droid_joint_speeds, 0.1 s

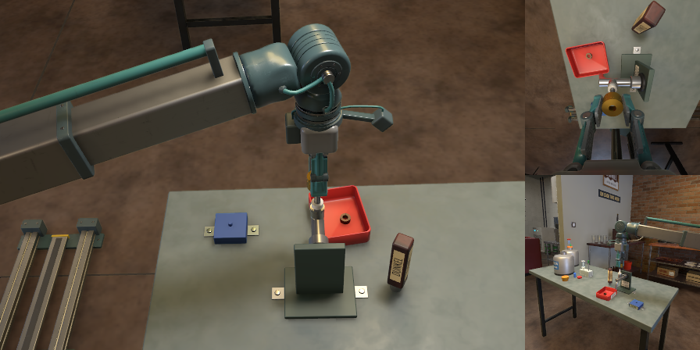R joints -43 98 205 206 0 -99 -167, 680 586 204, 0 0 -100, 50 -87 0, 31. Torso joints 595. Base. Camera 973 -19 919, -38 58 -72, 87 49 -7

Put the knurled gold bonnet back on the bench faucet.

[0.00, 0.00, 0.000, 0.000, 0.00, 0.00, 0.00, 1.00, 0.000, 0.000, 0.000, 0.00]
